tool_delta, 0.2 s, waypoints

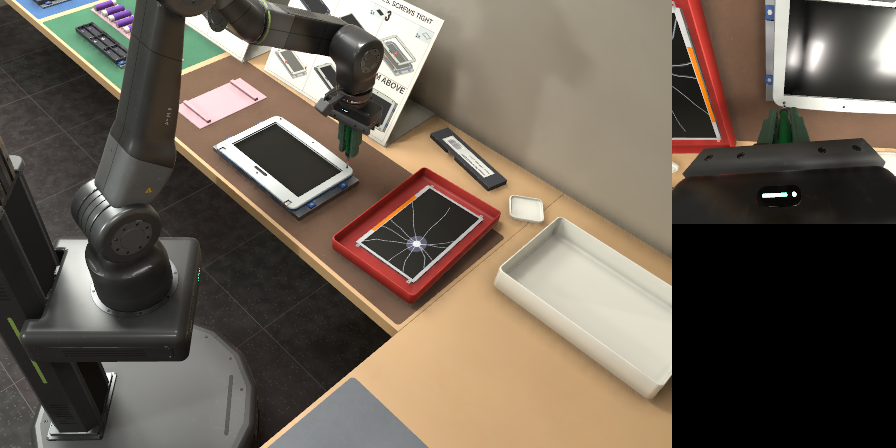R 72 819 1007, -1 100 0, -79 0 61, 17. Base. Camera 900, 4 72 69, 100 -5 0

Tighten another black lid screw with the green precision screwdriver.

R499503491500500491483 B500500500
